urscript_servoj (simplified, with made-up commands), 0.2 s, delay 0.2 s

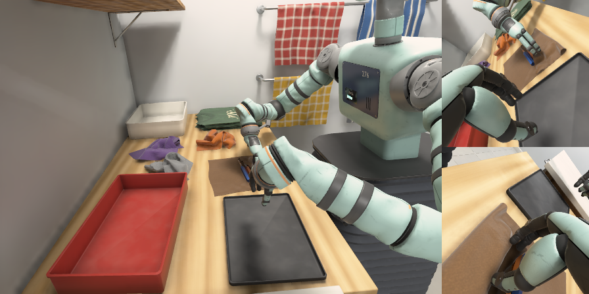R joints 41 33 -38 111 96 -93 -5, 398 -42 810, 0 0 -100, -5 100 0, 44, tips 13 11 104, 17 68 105, 3 68 105. L joints 29 55 -12 111 121 -89 -18, 439 209 885, 3 -17 -99, -16 97 -17, 35, tips 13 -16 105, 18 -63 105, 3 -63 105. Torso joints 209. Base. Camera 551 714 1258, -4 -90 -43, -100 7 -5
right: servoj([0.7134, 0.5814, -0.6611, 1.9434, 1.6783, -1.6250, -0.0914])
right: rq_move(115)
right: set_thumb([0.013, 0.011, 0.104])
right: set_index([0.017, 0.068, 0.105])
right: set_middle([0.003, 0.068, 0.105])
left: servoj([0.5075, 0.9596, -0.2155, 1.9459, 2.1082, -1.5571, -0.3223])
left: rq_move(143)
left: set_thumb([0.013, -0.016, 0.105])
left: set_index([0.018, -0.063, 0.105])
left: set_middle([0.003, -0.063, 0.105])
set_torso([0.209])
set_base([0.000, 0.000, 0.0000])

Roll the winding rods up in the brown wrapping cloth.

right: servoj([0.7486, 0.5667, -0.6570, 1.8733, 1.6981, -1.6222, -0.1283])
right: rq_move(113)
right: set_thumb([0.013, 0.010, 0.104])
right: set_middle([0.004, 0.068, 0.105])
left: rq_move(142)
left: set_thumb([0.012, -0.015, 0.105])
left: set_middle([0.003, -0.064, 0.105])
set_base([0.000, 0.000, 0.0001])
